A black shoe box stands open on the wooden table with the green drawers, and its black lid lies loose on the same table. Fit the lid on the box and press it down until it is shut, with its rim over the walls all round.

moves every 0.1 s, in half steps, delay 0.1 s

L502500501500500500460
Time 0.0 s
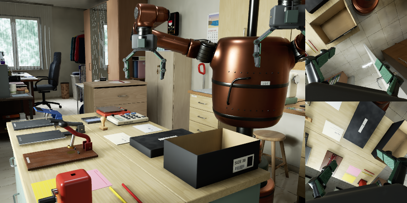C510 R494525530500600500597500477138e486473619 L605509457500600500597500477138e669457517

R501502504500498500500 L496504505499498502460
R501508509500496500500 L488510513501496503460
R504518520500490500500 L473524527502490507460
R504532533500486500500 L452540546501486509460
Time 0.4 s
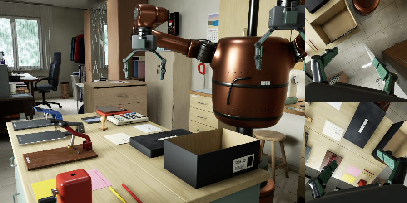C510 R494527531500600500598500479138e486473620 L603510459499600500598501479116e670457517

R505544544500480500500 L436556563502480513460
R506554554500476500500 L421568576501476517460e525508489
R506560559500472500500 L415574582502472520460e522510490
R508562561500472500500 L412576585502472520460e513510494
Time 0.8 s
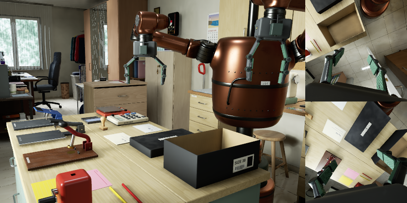C510 R495534539500600500600500491138e486472628 L592520469491600500599509491079e674458516

R508562561500472500500 L411578587502472520460e510514495
R508562561500472500500 L411578587502472521460e500514494
R506562561500472500500 L411578587500472521460e494510498
R506562561501472498500 L411578587500472521460
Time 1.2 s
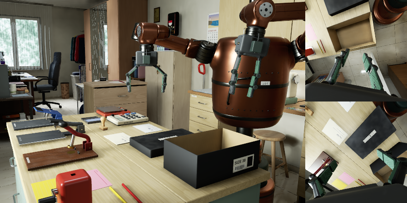C510 R496544548499600500600501507138e487470637 L578532482481598498598519507043e674460515

R508562561501472498500 L411578587500472521460
R508562561501470498500 L411576587498472520466
R508564561500470500500 L411576589497472522500
R506562561500472500500 L413576590495472522500
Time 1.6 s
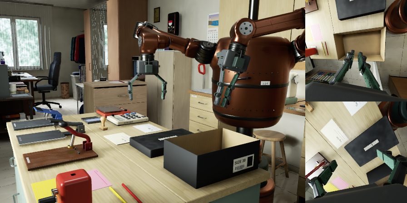C510 R497553556500600500598500520138e489468643 L565543494473596494594527519012e670462515

R508562561500472500500 L412576592495472522500e438510518
R506562561500472500500 L413578590493472521500e427510525
R508562561500472500500 L411578589494472519500
R508562561500472500500 L413578590492472518500
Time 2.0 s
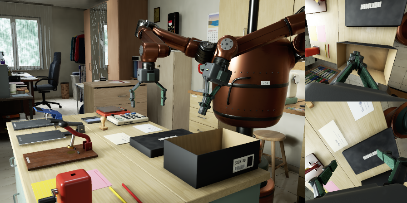C510 R498564567500600500593500537138e491464650 L550557509464592485586539534000e658464519

R506568559500472500500 L416584585492472518500
R506580554500474500500e505494512 L423594578492474518500e422588521
R506594542498480499500e495512496 L438604564493480515500e444634503
R505606529500486500500 L456612545494486511500e473670491
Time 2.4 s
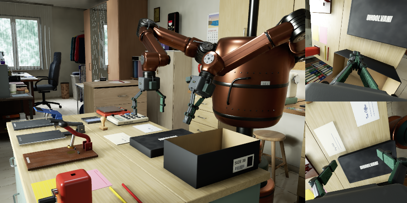C510 R499576576500600500587500550138e492464652 L538571522459588477577547544000e645476523

R503598516 L474602523e495670488
R502578507 L489582509e507644492
R501550503 L497552503e512598495
R503526503 L500526500
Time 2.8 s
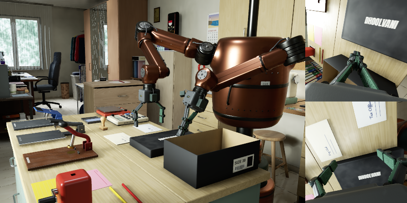C510 R499589577500600501585500553138e490468648 L534584525458587474574549546000e644495521

hold
hold
hold
hold
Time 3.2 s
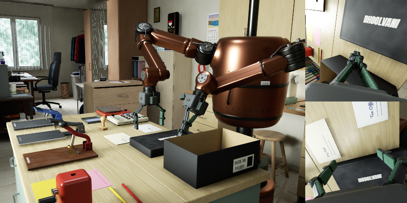C510 R499592578500600500585500553138e489470647 L534586525458587474574550546000e645502521

hold
hold
hold
R501498498 L503498499
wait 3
R502500501 L501500503
R502510501 L501510503e502518501
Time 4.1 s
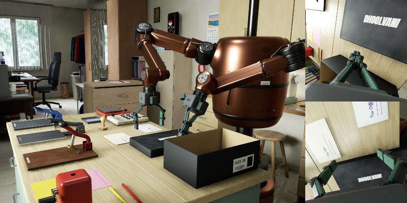C510 R499591577500600500585500553138e489470647 L534586525458587474574550546000e645502521

R504524499 L501524503e506538502
R506546495 L501546504e508572507
R507562492 L499562504e511600512
R510564488 L497566510e508608519
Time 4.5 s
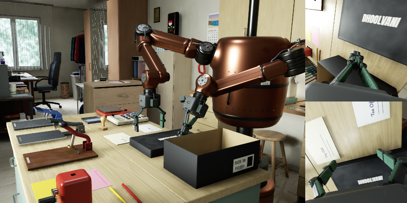C510 R500597577500600501585500553138e487473644 L534592525458587474574550546000e646510522

R514556483 L493556515e505600525
R514534481 L492536518e501574523
R514518481 L492518518e498552520
L494508513
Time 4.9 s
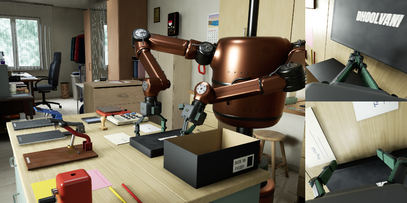C510 R502604574500600501585500553138e485480640 L533599528458587474574549546000e647524525

hold
R504500493498500499500
hold
L498500508
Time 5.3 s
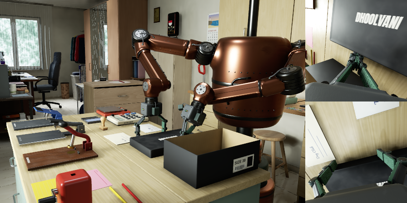C510 R502604574500600500585500553138e485480640 L533599528458587473574550546000e647525526

hold
R504498495
R504488495 L498490508e499504502
R504474495 L498474508e502506501
R504442495 L498442508e505502497
R506414495 L498414508e503482490
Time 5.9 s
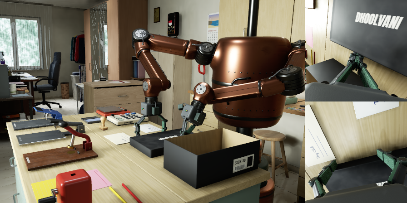C510 R502603574500600500585500553138e486478641 L533597528458587473574550546000e647526526

R506384494 L498386508e501458484
R506370494 L498370508e498438480
R506368495 L498368508e495430482
R506376495 L497376510e494432486
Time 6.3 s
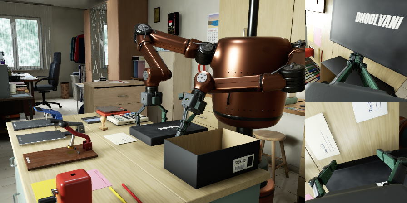C510 R502589574499600500585500553138e488471646 L533583527458587473573550546000e648522524

R506400495 L497400510e495446490
R506428495 L497428510e494460494
R506458495 L497458510
hold
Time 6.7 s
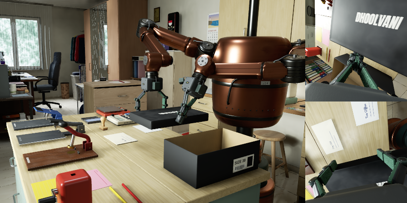C510 R502571574500600500585500553138e493463653 L533566528458587473574550546000e647512521

hold
R504494495
hold
hold
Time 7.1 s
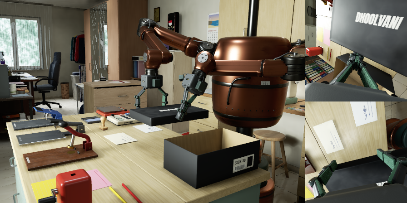C510 R502570574500600500585500553138e493462653 L533565528458587473574550546000e647511521

R508496488 L499496502
R513496479 L507496492
R523498459 L517496474
R535498442 L529496457
R546498420498500499500 L540496435499502502500
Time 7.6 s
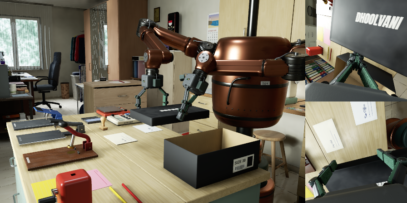C510 R504570571500600500585500553138e491465650 L535564525458587473574550546000e650511520

R558498405 L549496419e563494468
R564498392 L557496407e570492466
R568496385496498501500 L561496400497500501500e574490467
R571496384 L564496399
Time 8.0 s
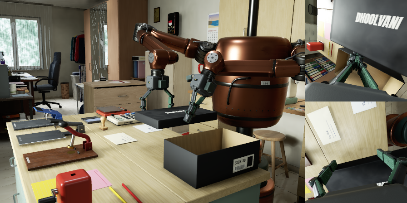C510 R511570558500600500585500552138e486474636 L543564511458586472574550545000e660510514

R571496384 L564496399
R571496384 L562494398
R571496382496500499500e505556373 L563496396498502499500
R571498382 L563496396
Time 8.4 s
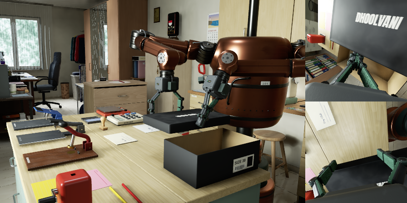C510 R521570540500600499585501553138e484485618 L553563494458586471573551545000e672510511

R571496382 L563494396
R570496386 L561494400497500501500e557486487
R566496391496500501500 L558496405
R560498404 L551496418
